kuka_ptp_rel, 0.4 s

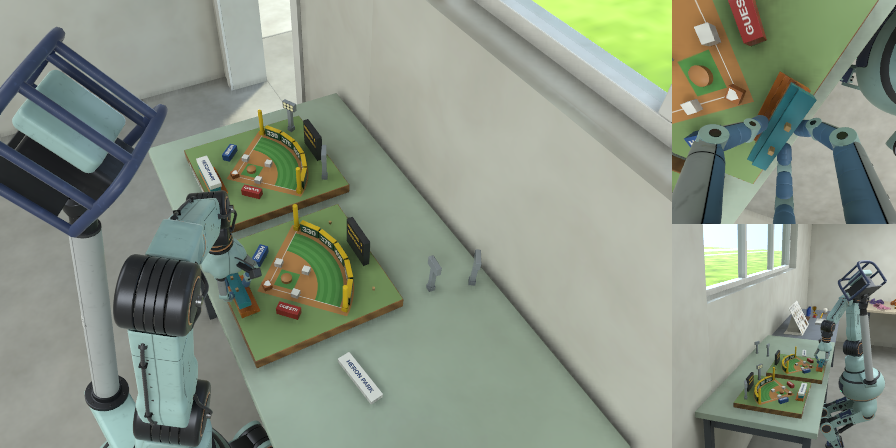R joints -49 -15 130 -14 55 -111, 208 199 76, 5 -1 -100, -97 22 -5, 30, tips 0 -28 147, 16 11 145, -18 11 145. Torso joints 109. Base. Camera -93 -579 1154, 41 54 -74, 79 -61 -1

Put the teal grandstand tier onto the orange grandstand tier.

PTP_REL {A1 0.35, A2 0.67, A3 -0.12, A4 0.04, A5 0.16, A6 -1.13}
GRIP(14.4)
